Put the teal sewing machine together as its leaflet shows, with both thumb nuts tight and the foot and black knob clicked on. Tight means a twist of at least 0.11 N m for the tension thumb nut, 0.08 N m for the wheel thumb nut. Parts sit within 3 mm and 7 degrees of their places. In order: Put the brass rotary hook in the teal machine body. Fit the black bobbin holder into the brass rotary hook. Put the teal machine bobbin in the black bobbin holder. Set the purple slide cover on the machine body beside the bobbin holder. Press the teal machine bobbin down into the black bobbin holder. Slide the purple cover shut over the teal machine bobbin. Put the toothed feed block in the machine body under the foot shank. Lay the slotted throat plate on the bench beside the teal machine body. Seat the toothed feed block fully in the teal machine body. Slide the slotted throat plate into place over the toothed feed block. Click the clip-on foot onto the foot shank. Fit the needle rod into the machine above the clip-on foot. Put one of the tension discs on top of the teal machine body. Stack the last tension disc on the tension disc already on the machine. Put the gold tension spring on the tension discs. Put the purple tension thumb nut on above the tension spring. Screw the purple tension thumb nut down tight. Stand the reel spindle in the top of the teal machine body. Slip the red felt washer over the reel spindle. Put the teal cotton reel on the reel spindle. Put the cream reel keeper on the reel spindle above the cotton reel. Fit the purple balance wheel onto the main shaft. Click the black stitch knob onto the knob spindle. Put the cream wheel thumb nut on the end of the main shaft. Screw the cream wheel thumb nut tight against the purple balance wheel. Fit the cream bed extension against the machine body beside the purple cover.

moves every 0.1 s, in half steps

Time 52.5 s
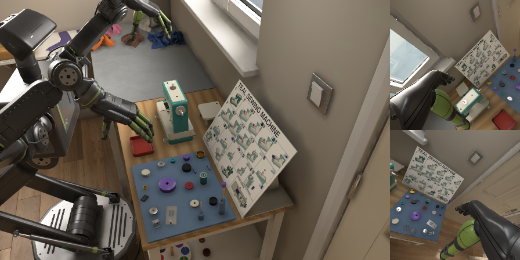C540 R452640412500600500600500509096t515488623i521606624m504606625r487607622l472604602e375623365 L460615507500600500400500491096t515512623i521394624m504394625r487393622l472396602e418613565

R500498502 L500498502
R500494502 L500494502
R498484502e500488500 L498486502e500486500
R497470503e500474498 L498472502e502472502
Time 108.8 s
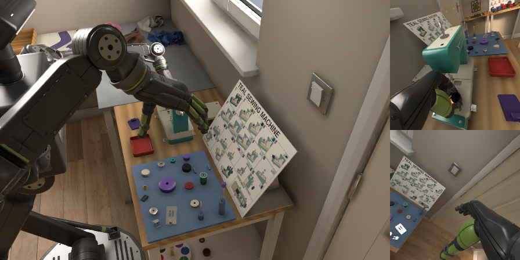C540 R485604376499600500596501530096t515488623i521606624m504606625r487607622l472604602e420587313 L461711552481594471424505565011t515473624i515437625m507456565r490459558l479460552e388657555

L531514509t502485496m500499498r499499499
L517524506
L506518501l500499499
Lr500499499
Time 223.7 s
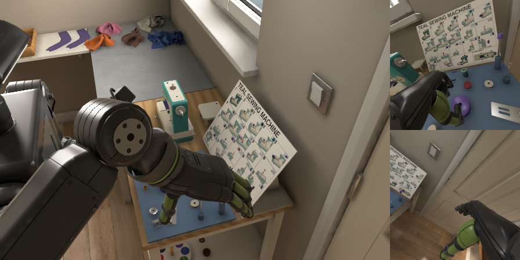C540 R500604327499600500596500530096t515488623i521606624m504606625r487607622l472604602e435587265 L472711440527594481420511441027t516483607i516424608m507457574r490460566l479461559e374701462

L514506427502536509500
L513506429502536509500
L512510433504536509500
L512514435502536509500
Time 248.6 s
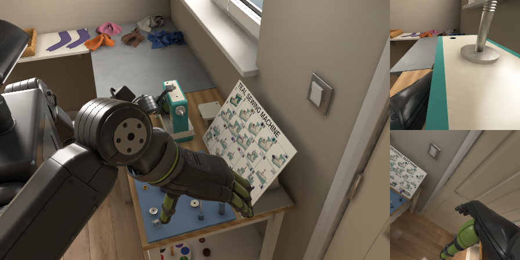C540 R500604327499600500596501530096t515488623i521606624m504606625r487607622l472604602e435587265 L469718541554580528542503409002t517466606i519442608m507457571r490460563l479460557e384695476

Lm500500497l500500498
Lm500500497r500500497l500500498
Lm500500497r500500497l501499498
L498500500
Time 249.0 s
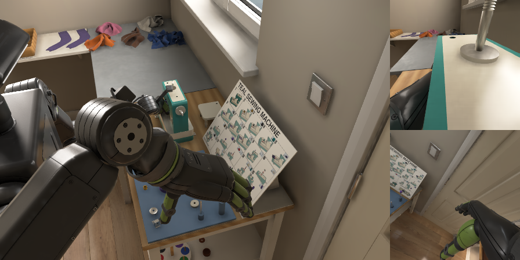C540 R500605327499600500596501530096t515488623i521606624m504606625r487607622l472604602e435587265 L469718541554580528542503409002t518466606i519441608m507456567r490460560l479460554e384695476

L496500499m500500497r500499497l500499498
L496500499
L494502499
Lm500499498r500499499l500499498
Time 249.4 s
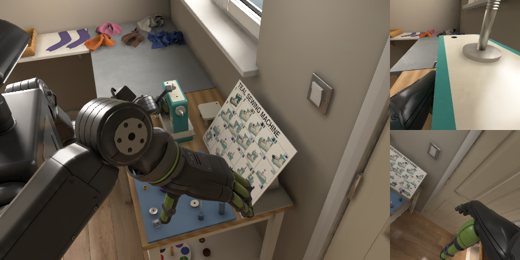C540 R501605327499600500596501530096t515488623i521606624m504606625r487607622l472604602e435587265 L469718541554580528542503409002t518466606i519441608m507456565r490460558l478459552e384695476

hold
hold
L496500499m500499499r500499499
L496498499
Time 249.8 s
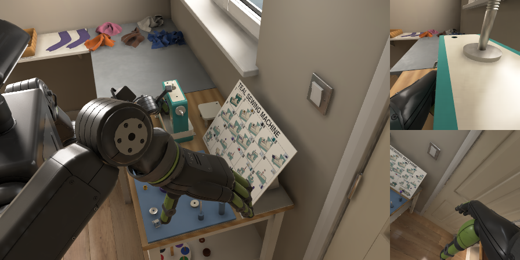C540 R501605327499600500596501530096t515488623i521606624m504606625r487607622l472604602e435587265 L469718541554580527542503409002t518466606i519441608m507455563r490459557l478458551e384695476

L496496499500498498500
Lt500495498r500498499
Lt500497499i501504498
Lm500501501r500499501l501500501
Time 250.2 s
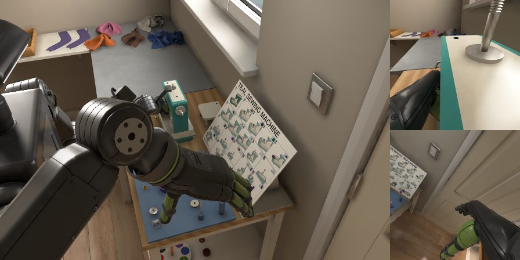C540 R501605327499600500596501530096t515488623i521606624m504606625r487607622l472604602e435587265 L469718540554579528542503410003t518466606i519442608m507455563r490457556l478458551e384695475

Lt500498499i500503498m500501503r500501502l501501502
Lr500501503l501501503
Lm500500503
Lt500497498i501504498m500500501
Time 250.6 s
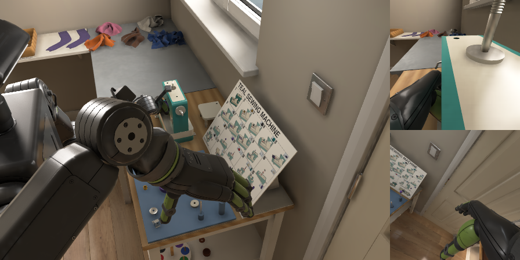C540 R501605327499600500596501530096t515488623i521606624m504606625r487607622l472604602e435587265 L468717541554579528543503410002t518466606i518442608m507456566r490458559l479459553e383696475

Lt500497499i501503499
Lt500499500i500501500m500500499
Lt500501500i500499500r500500499l500500499
Lt500504502i499496500
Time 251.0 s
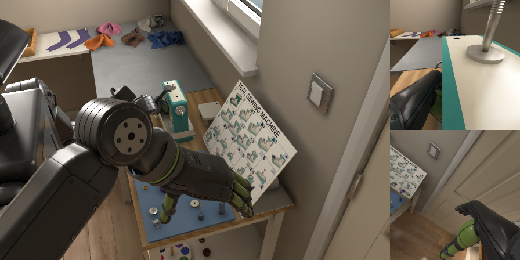C540 R501605327499600500596501530096t515488623i521606624m504606625r487607622l472604602e435587265 L468717540554579528543503410003t518466606i518441608m507456565r490458559l479459553e383696475

Lt500505501i499495500
Lt500503500i499496500
hold
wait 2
L496496499
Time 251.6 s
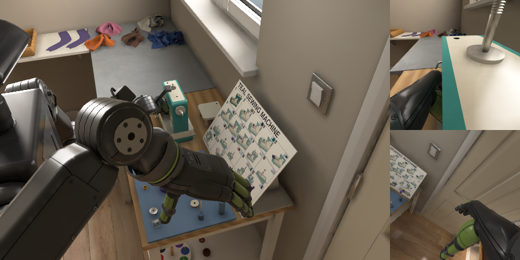C540 R501605327499600500596501530096t515488623i521606624m504606625r487607622l472604602e435587265 L468717540554579528542503410009t518470607i518437608m507456565r490458558l479459553e383696475

L494492499
L490490498i500499500m500500502r500500502l500500502
L485490495m500501505r500502503l500501504
L477490493m500500506r500503504
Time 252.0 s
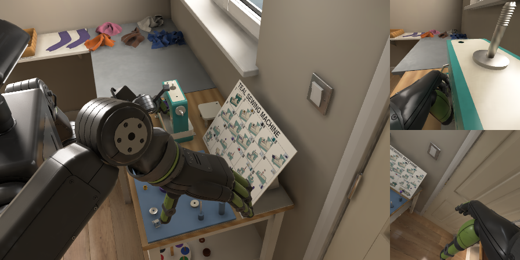C540 R501605327499600500596501530096t515488623i521606624m504606625r487607622l472604602e435587265 L466716540554579528543503410009t518470607i518436608m507456567r490458560l478459554e382696475

L475492493m500500506r500502504l500500503
L479494493r500501503l500500502
L485496495m500500503
Lr500500502l500500501
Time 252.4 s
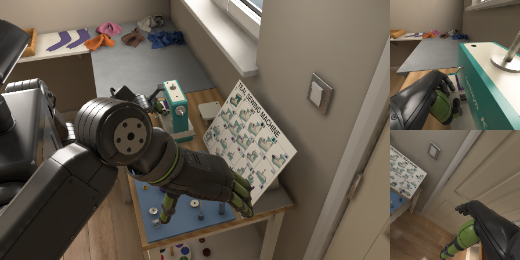C540 R500604327499600500596501530096t515488623i521606624m504606625r487607622l472604602e435587265 L462715538554579528543503410009t518470607i518436608m507456573r490461564l478460558e377696474

Ll500500501
L500498500
Lr500499501l501501502
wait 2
L478494495500498502500t499511500i499489499
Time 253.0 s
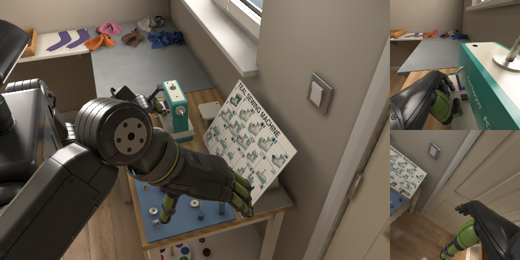C540 R500604327499600500596501530096t515488623i521606624m504606625r487607622l472604602e435587265 L462715538554579528543503410009t518470607i518436608m507456574r491460566l479461560e377696474

L457490491497494503500t498511501e470498498
L444496492492486507500e474498496
L443506498488478510500t499504500i499496500e493502494
L447520501487472514500t500502499e508504493
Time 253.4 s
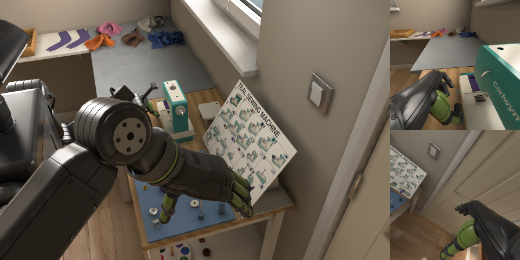C540 R500604327499600500596500530096t515488623i521606624m504606625r487607622l472604602e435587265 L451714537547583529551501414025t516481607i516425607m507456574r491460566l479461560e373696473

L452528504486470515500e515504497
L453526508484470515500
L453522508485472513500
L451514508487472514500
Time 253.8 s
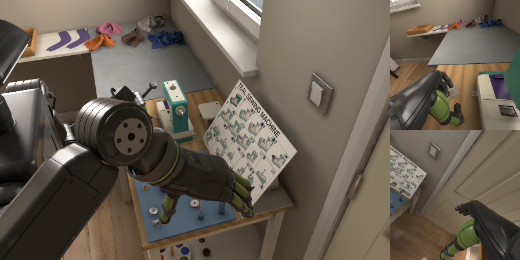C540 R501605327499600500596501530096t515488623i521606624m504606625r487607622l472604602e435587265 L440720538532590528569498427027t516482606i516424608m507456574r491460566l479461560e376697472

L453508508487474514500
L463510508490480510500
L478516506492488507500
L491512502497494503500
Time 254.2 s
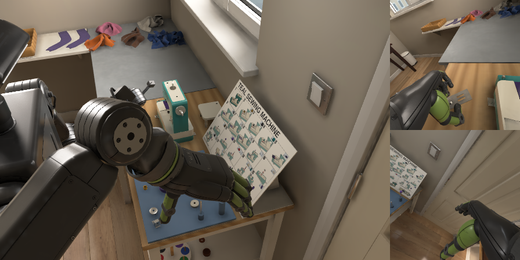C540 R500604327499600500596500530096t515488623i521606624m504606625r487607622l472604602e435587265 L431724540521595525579499439027t516482606i516424608m507456574r491460566l479461560e378696473

L498504502500498502500
hold
L498498500
hold
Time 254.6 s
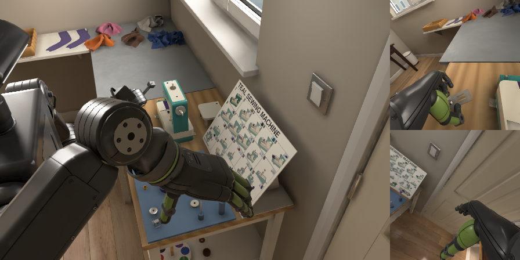C540 R500604327499600500596501530096t515488623i521606624m504606625r487607622l472604602e435587265 L431724540520595525579499439027t516482606i516424608m507456574r491460566l479461560e378696473

hold
hold
L505518507
L508534512500502500500
L504536509
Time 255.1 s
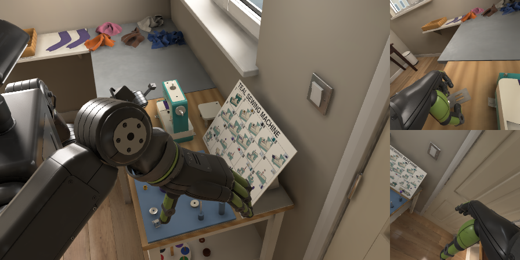C540 R500604327499600500596500530096t515488623i521606624m504606625r487607622l472604602e435587265 L432728541520595525579499439027t516482606i516424608m507456574r491460566l479461560e379697473

L501528504
L500516500
hold
hold
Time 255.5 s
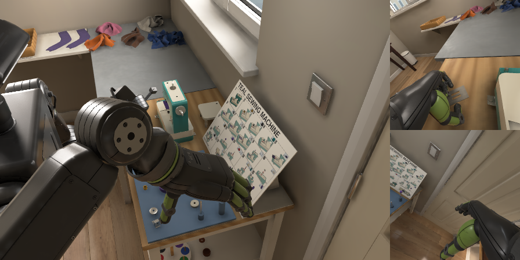C540 R500604327499600500596501530096t515488623i521606624m504606625r487607622l472604602e435587265 L432732542520595525579499439027t516482606i516424608m507456574r491460566l479461560e379697472

Lt501495500i501505500
hold
Li501505500
Lt500498500i500505500
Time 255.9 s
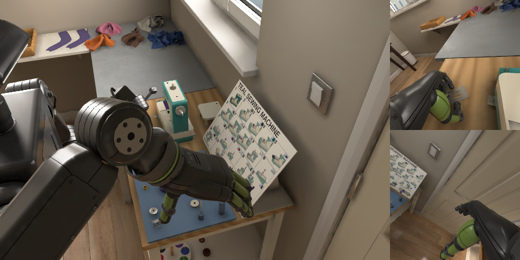C540 R500604327499600500596501530096t515488623i521606624m504606625r487607622l472604602e435587265 L432732542520595525579499439020t517478606i517429608m507456574r491460566l479461560e379697472

Li500505500
Li501505500
Lt500497500i500505500
Lt501496500i501505500
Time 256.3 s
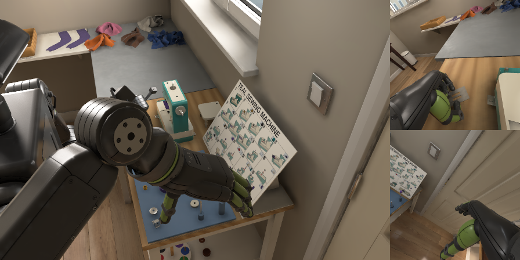C540 R500604327499600500596501530096t515488623i521606624m504606625r487607622l472604602e435587265 L432732542520595525579499439015t517476606i517435608m507456574r491460566l479461560e379697472

Lt500496500i500505500
Lt501496500i501505500
Lt500496500i500505500
Li500505500
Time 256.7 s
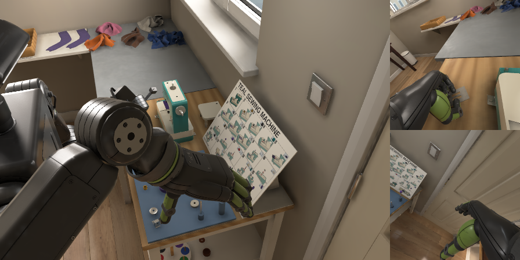C540 R500604327499600500596501530096t515488623i521606624m504606625r487607622l472604602e435587265 L432732542520595525579499439008t518471607i518440608m507456574r491460566l479461560e379697472

Lt500496500i501505500
Lt500496500i501505500
Lt500496500i501505500
Lt500496500i500504500
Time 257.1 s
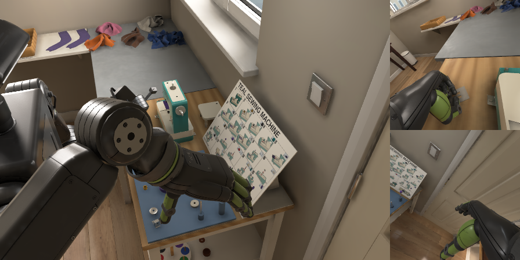C540 R500604327499600500596501530096t515488623i521606624m504606625r487607622l472604602e435587265 L432732542520595525579499439000t517467607i519446608m507456574r491460566l479461560e379697472

Lt500496500
Lt500496500
Lt500496500
Lt500496500
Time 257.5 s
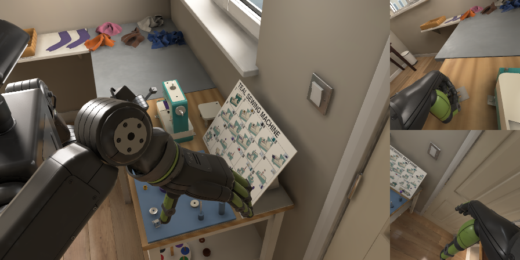C540 R500604327499600500596501530096t515488623i521606624m504606625r487607622l472604602e435587265 L432732542520595525579499439000t518462607i519448608m507456574r491460566l479461560e379697472

Lt500500499
Lt500496497i501505497m500500499r500500499l500500499
Lt501492495i502509495m500500497r500500497l500500497
Lt501490495i502509494r500500498l500500498
Lt501497499i501500498
Lt498511501i498485501m499500502r499500501l500500501
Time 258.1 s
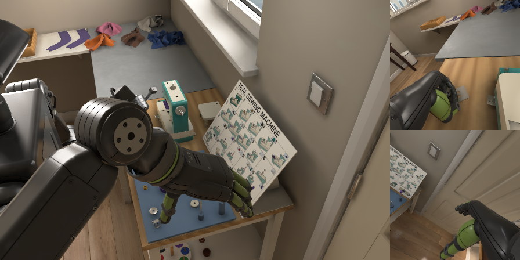C540 R500604327499600500596501530096t515488623i521606624m504606625r487607622l472604602e435587265 L432732542520595525579499439000t517460606i520450607m507456571r491460564l479461558e379697472

Lt498520501i497478501r500500502l500500502
Lt498520501i497480501m500500503r500500502
Lt499514501i498486500
Lt500509500
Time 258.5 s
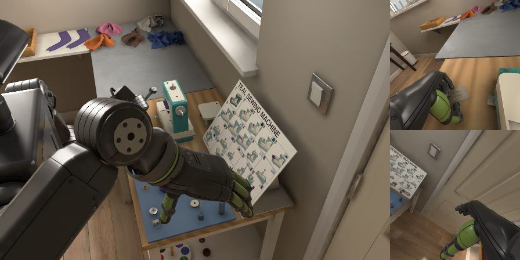C540 R500604327499600500596501530096t515488623i521606624m504606625r487607622l472604602e435587265 L432732542520595525579499439021t516478607i517429608m506456574r490460566l479461560e379697472

Lt500503500
hold
hold
L497482495t501499500e492496507
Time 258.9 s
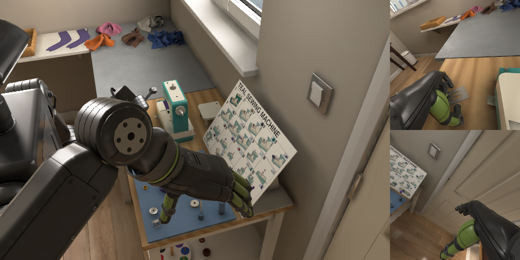C540 R500604327499600500596501530096t515488623i521606624m504606625r487607622l472604602e435587265 L432732541520595525579499439027t515483607i516424608m507456574r490460566l479461560e379697472

L494466490
L492460490
L491466492
L495478495
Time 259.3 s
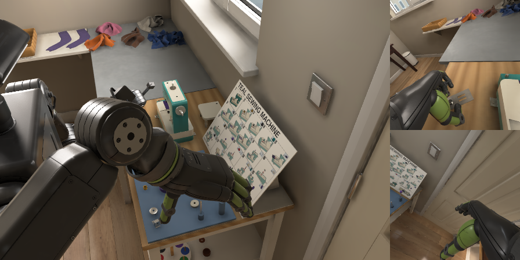C540 R500604327499600500596501530096t515488623i521606624m504606625r487607622l472604602e435587265 L431724539520595525579499439027t517482607i516424608m507456574r490460566l479461560e377697473

hold
hold
hold
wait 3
L505510507
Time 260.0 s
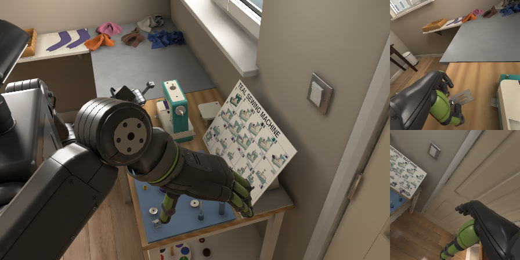C540 R500604327499600500596501530096t515488623i521606624m504606625r487607622l472604602e435587265 L431724540520595525579499439027t517482607i516424608m507456574r490460566l479461560e377696473

L510520512
L508528510
L505530507500502500500
L502526502
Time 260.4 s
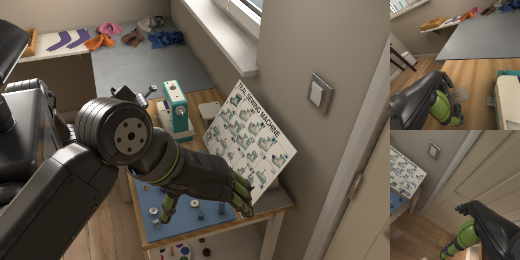C540 R501604327499600500596501530096t515488623i521606624m504606625r487607622l472604602e435587265 L432731542520595524578499438027t517482607i516424608m507456574r490460566l479461560e379697473

L500518500
hold
hold
hold
Lt500495500i500505500
